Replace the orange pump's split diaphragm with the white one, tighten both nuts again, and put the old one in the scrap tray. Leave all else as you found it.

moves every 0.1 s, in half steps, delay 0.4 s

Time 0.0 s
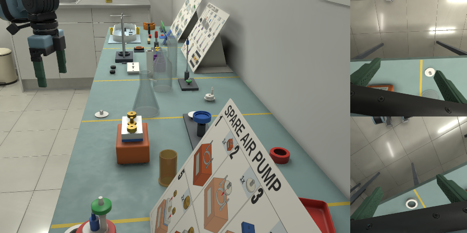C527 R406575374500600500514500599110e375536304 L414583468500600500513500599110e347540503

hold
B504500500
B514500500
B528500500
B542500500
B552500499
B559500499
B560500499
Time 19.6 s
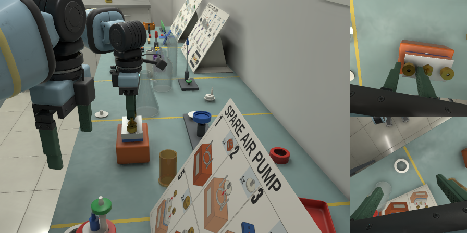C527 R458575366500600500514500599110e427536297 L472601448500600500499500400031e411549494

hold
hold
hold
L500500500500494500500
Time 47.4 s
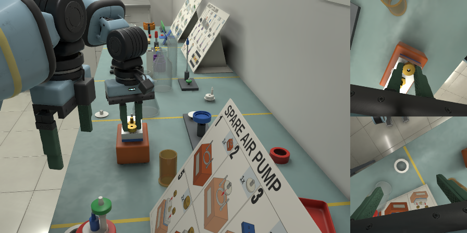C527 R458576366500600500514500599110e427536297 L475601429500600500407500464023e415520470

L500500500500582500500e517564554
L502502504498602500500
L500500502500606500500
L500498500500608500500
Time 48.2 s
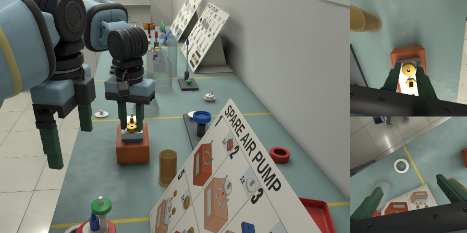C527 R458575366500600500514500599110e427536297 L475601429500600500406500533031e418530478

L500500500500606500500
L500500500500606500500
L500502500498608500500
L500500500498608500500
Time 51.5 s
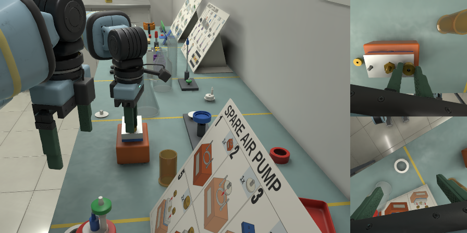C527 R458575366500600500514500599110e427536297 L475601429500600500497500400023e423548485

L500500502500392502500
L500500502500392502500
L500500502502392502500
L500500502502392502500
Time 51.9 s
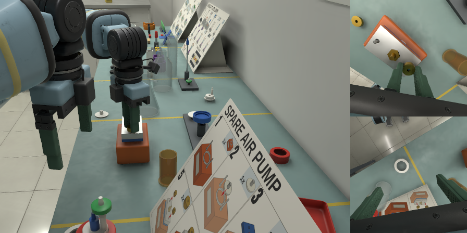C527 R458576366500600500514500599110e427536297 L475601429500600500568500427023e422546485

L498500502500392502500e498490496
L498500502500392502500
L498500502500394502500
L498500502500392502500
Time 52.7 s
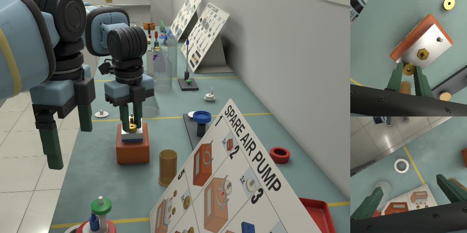C527 R458575366500600500514500599110e427536297 L475601429501600500571500571023e420540483

L498502500498392502500
L498502500498392502500
L498502500500392502500
L498502500500392502500e494480488
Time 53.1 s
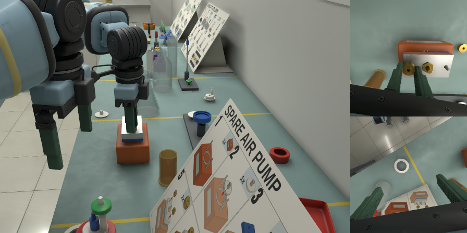C527 R458575366500600500514500599110e427536297 L475601429501600500488500599023e419535480

L498502500500392502500
L498502500500394502500
L498502500500394502500
L498502500500396502500
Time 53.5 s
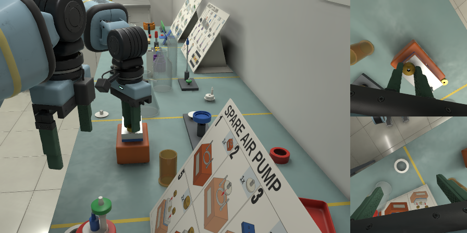C527 R458575366500600500514500599110e427536297 L475601429500600500426500567023e418531478

L498502500500432502500
L498502500500476502500
hold
hold
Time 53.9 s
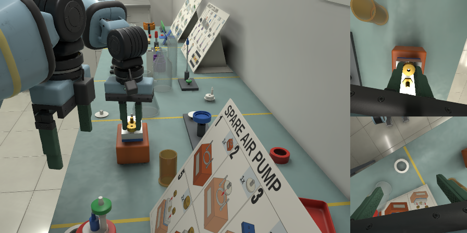C527 R458575366500600500514500599110e427536297 L475601429500600500400500494023e416526475

L500502500500500500510
L500502500500500500508
hold
hold
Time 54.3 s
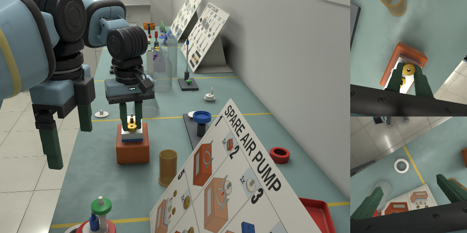C527 R458575366500600500514500599110e427536297 L475601429500600500407500464023e415523473

L500500498500520500500
L500500498500562500500
L500500500500596500500
L500498502500606500500
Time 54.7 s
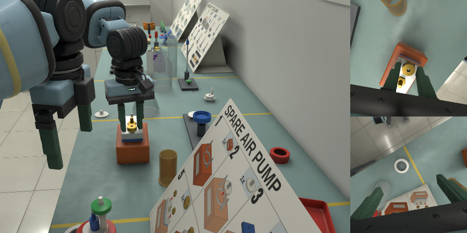C527 R458575366500600500514500599110e427536297 L475601429500600500407500464031e415523473

L500500500500606500500
L500500500500608500500
L500500500500608500500
L500500500500608500500
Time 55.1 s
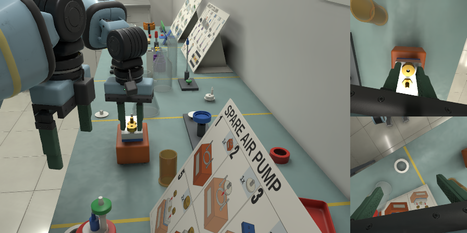C527 R458575366500600500514500599110e427536297 L475601429500600500401500514031e417526475

L500500500500608500500
L500500500500608500500
L500500500500606500500
L500502500500608500500
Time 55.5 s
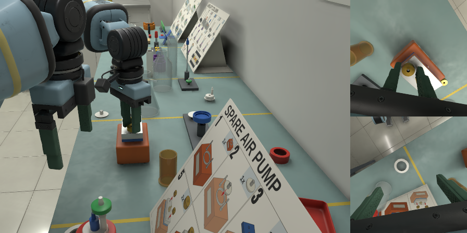C527 R458575366500600500514500599110e427536297 L475601429500600500450500586031e419533479

L500500500498608498500e506526512
L500500500498606500500
L500500502500608500500
L500500500500608498500
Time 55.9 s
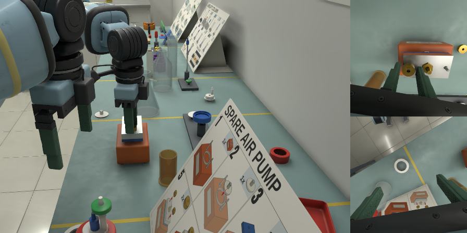C527 R458575366500600500514500599110e427536297 L475601429500600500518500598031e419536481

L500500500500608498500
L500500500500606500500
L500500500500606500500
L500500500500606500500e506516504
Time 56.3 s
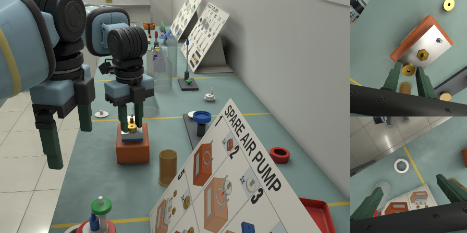C527 R458575366500600500514500599110e427536297 L475601429500600500583500555031e421540483

L500500500500608498500
L500502500500608498500
L500500500500606500500
L500500498500608500500
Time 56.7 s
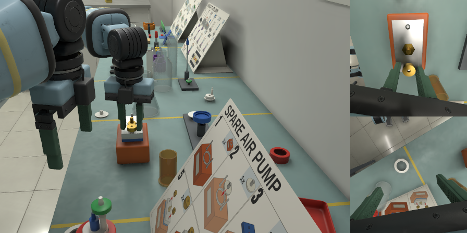C527 R458575366500600500514500599110e427536297 L475601429500600500598500479031e421543484

L500500500500608498500e504516504
L500500500500608498500
L500500500500586500500
L500500500500544500500
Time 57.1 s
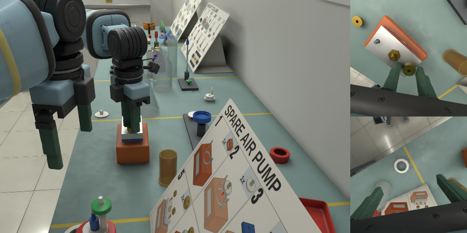C527 R458575366500600500514500599110e427536297 L475601429500600500543500410031e422546485

L500500500500514500500
hold
hold
L500500500500498500469
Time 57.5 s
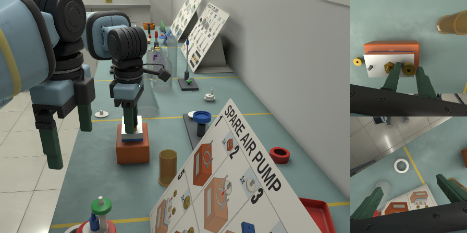C527 R458575366500600500514500599110e427536297 L475601429500600500485500401031e423548485

hold
hold
hold
L500500500500480500500
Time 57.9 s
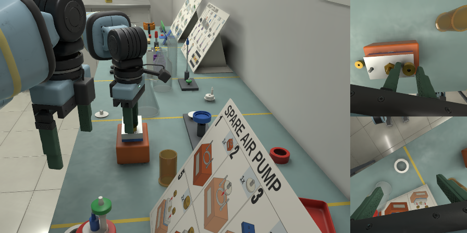C527 R458575366500600500514500599110e427536297 L475601429500600500484500401031e423548485

L500500500500438500500
L500500500500406500500e500496498
L500500500500394500500
L500500500500392502500
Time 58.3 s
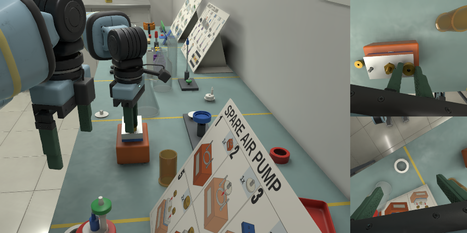C527 R458575366500600500514500599110e427536297 L475601429500600500490500400023e423548485

L500500502500392502500
L500500502500392500500
L500500502500392500500e498490496
L500500502500392502500
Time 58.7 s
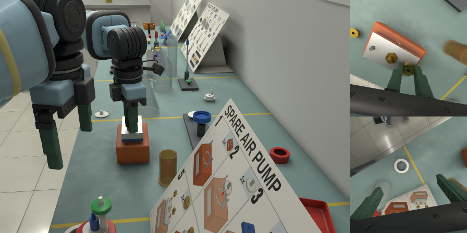C527 R458575366500600500514500599110e427536297 L475601429500600500561500421023e422546485

L500500502500392502500
L500500502500392502500
L498500502500392502500e498490496
L498500502500392502500
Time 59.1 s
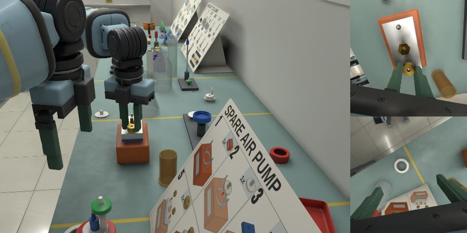C527 R458575366500600500514500599110e427536297 L475601429500600500598500478023e422544484

L498500502500392502500
L498500502500392502500
L498502502500392502500
L498502502500394502500e498486492
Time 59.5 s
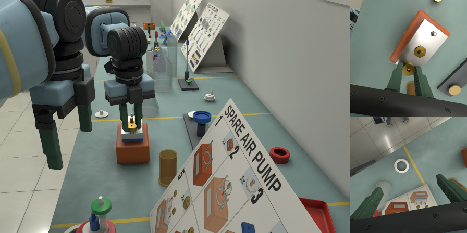C527 R458575366500600500514500599110e427536297 L475601429501600500583500556023e421541483

L496502500500392502500
L496502500498392502500
L496502500498392502500
L496502500498392502500
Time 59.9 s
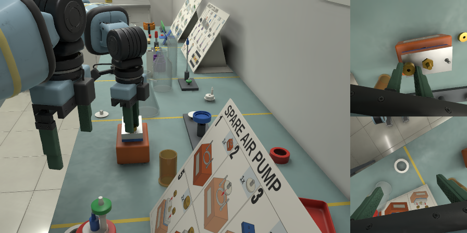C527 R458575366500600500514500599110e427536297 L475601429501600500508500600023e419537481

L498502500498392502500
L498502500498394502500e496482488
L498502498500394502500
L498502498500394502500
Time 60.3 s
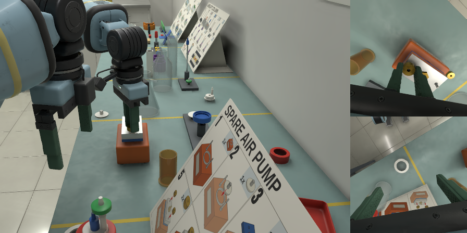C527 R458575366500600500514500599110e427536297 L475601429501600500433500574023e418532479

L498502498500392502500
L498502500500412502500
L498502500500456502500
hold
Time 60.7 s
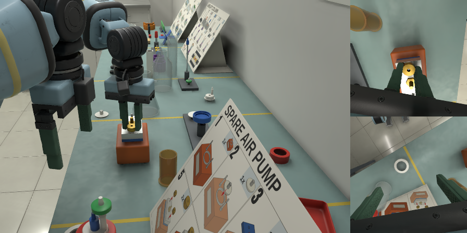C527 R458575366500600500514500599110e427536297 L475601429500600500401500514023e417528477

hold
L500502498500500502510
L500502498500500502508
hold
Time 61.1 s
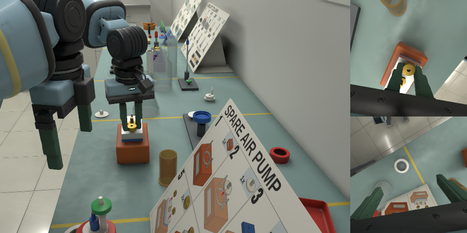C527 R458575366500600500514500599110e427536297 L475601429500600500407500464023e416523473

hold
L500500500500506500500
L500500500500540500500
L500500500500582500500
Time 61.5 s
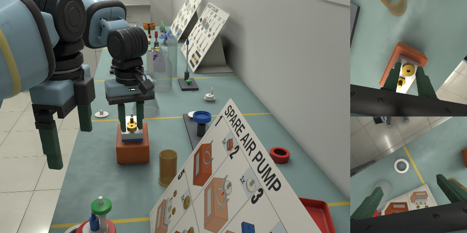C527 R458575366500600500514500599110e427536297 L475601429500600500407500464031e416523473

L500500502498602498500
L500500500498608500500
L500500500500608500500
L500500500500608500500
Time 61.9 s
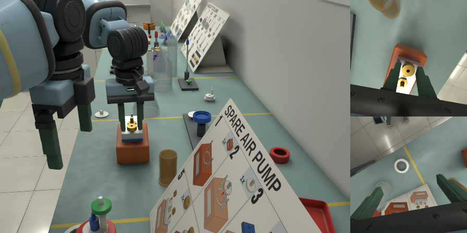C527 R458575366500600500514500599110e427536297 L475601429500600500400500494031e417526475

L500500500500608500500
L500500500500608498500
L500500500500606498500
L500500500500608500500
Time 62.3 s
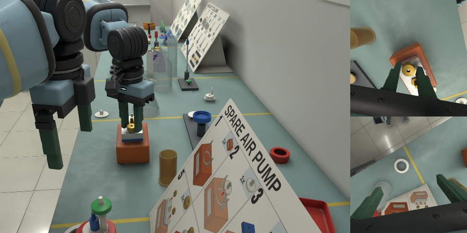C527 R458575366500600500514500599110e427536297 L475601429500600500420500560031e418530478

L500500500500608500500e508526510
L500500500500608500500
L500502500500606500500
L500500500500608500500
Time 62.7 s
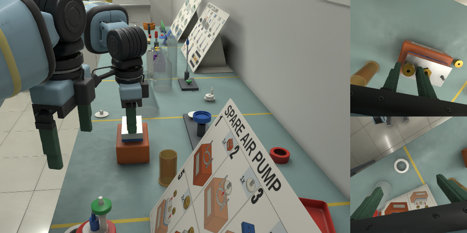C527 R458575366500600500514500599110e427536297 L475601429500600500487500599031e419535481

L500500500500608500500
L500500500500608500500
L500500500500606498500
L500500500500606498500
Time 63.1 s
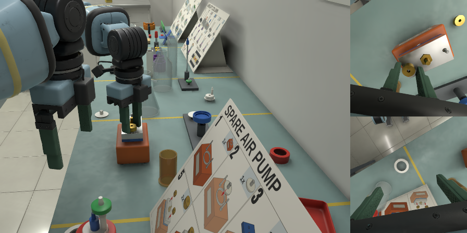C527 R458575366500600500514500599110e427536297 L475601429500600500563500578031e420540482

L500500500500608500500e506518506
L500500500500608500500
L500502500500608500500
L500502500500608500500
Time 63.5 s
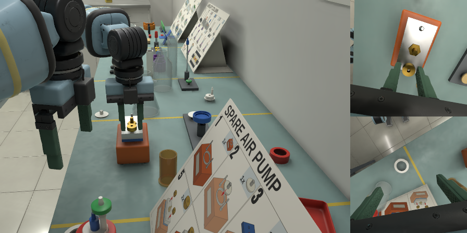C527 R458575366500600500514500599110e427536297 L475601429500600500600500509031e421542484

L500500500500608500500
L500500500500608498500
L500500500500608498500e504516504
L500500500500602500500
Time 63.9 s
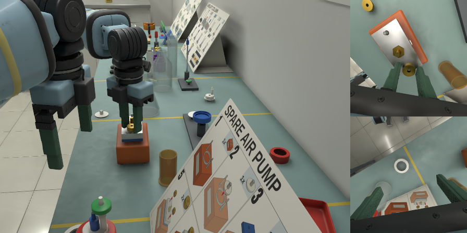C527 R458575366500600500514500599110e427536297 L475601429500600500575500434031e422545485

L500500500500568500500
L500500500500526500500
hold
hold
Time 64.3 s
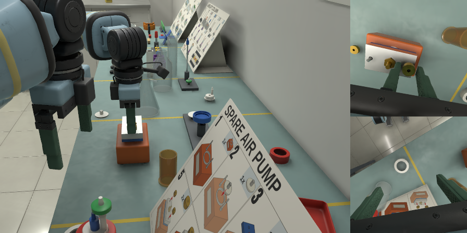C527 R458575366500600500514500599110e427536297 L475601429500600500505500400031e423548485

L500500500500500500469
hold
hold
hold
L500498500500494500500
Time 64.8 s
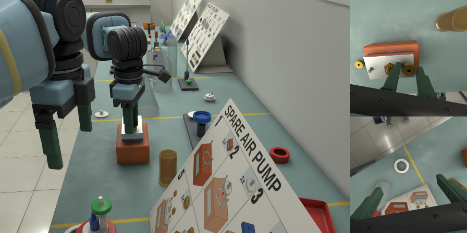C527 R458575366500600500514500599110e427536297 L475601429500600500484500401031e423549485

L500498500500458500500
L500498500500418500500
L500498500500398500500e498496500
L500498500500394500500
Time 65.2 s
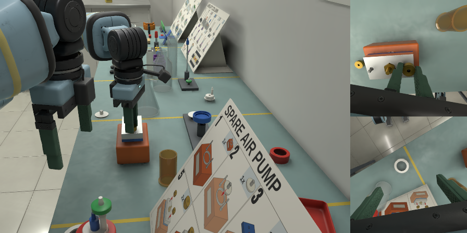C527 R458575366500600500514500599110e427536297 L475601429500600500485500401023e423549485

L500498500500392500500
L500498502500392500500
L500498502500392500500
L500498502500392502500
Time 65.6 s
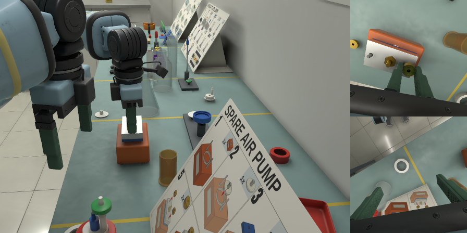C527 R458575366500600500514500599110e427536297 L475601429500600500543500410023e423547485

L500500502500392502500e496490498
L500500502500392500500
L498500502500392500500
L498500502500392502500
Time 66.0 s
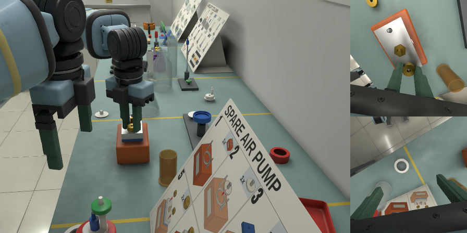C527 R458575366500600500514500599110e427536297 L475601429500600500591500459023e422545484

L498500502500392502500e498490496
L498500502500392502500
L498500502500392502500
L498500502500394502500
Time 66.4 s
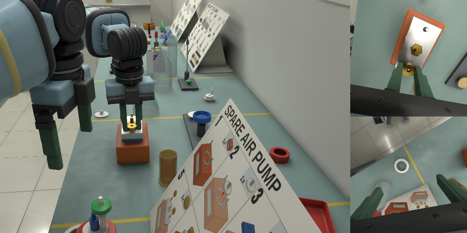C527 R458575366500600500514500599110e427536297 L475601429500600500593500538023e421542483

L498500500500394502500
L498500500500392502500
L498500500500392502500e496486494
L498500500500392502500
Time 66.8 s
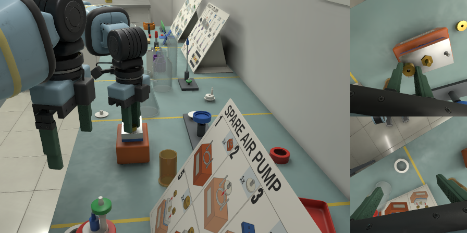C527 R458575366500600500514500599110e427536297 L475601429501600500536500593023e420539482

L498500500498394502500
L498500500500394500500
L498500500500392500500
L498500500500392500500
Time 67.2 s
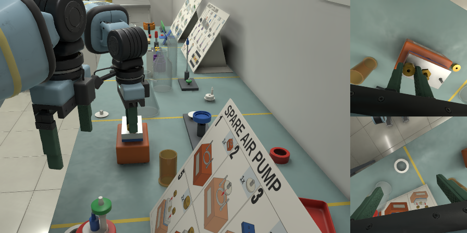C527 R458575366500600500514500599110e427536297 L475601429500600500449500586023e419533480

L498500500500392502500
L498500498500398502500
L498500500500432500500
hold
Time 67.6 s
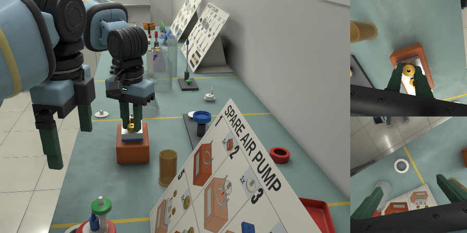C527 R458575366500600500514500599110e427536297 L475601429500600500406500533023e418529477

L498500500500496502500
hold
hold
L500500500500500500510
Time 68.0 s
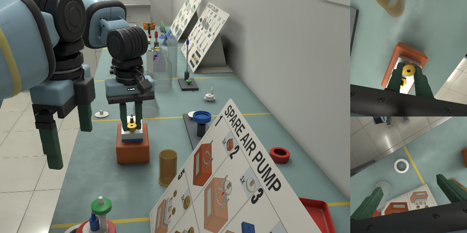C527 R458575366500600500514500599110e427536297 L475601429500600500406500466023e416524474

L500500500500500500508
hold
L500500500
L500500500500506500500
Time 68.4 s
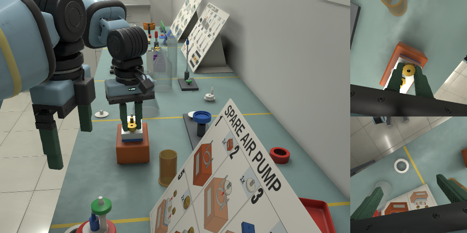C527 R458575366500600500514500599110e427536297 L475601429500600500407500464023e416524473

L500500500500542500500
L500500500500582500500
L500500500500602500500
L500500500500608500500
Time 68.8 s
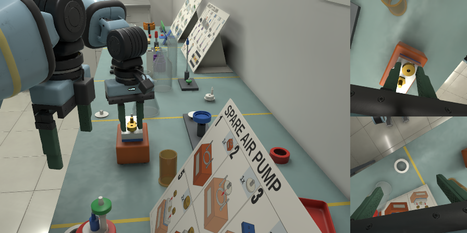C527 R458575366500600500514500599110e427536297 L475601429500600500407500463031e416524473

L500500500500608500500
L500500500500608500500
L500502500500608500500
L500502500500608500500
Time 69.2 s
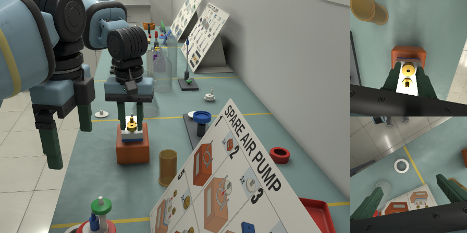C527 R458575366500600500514500599110e427536297 L475601429500600500401500513031e417528476

L500500500500608500500e506528514
L500498500500606500500
L500500500500608500500
L500500500500608500500
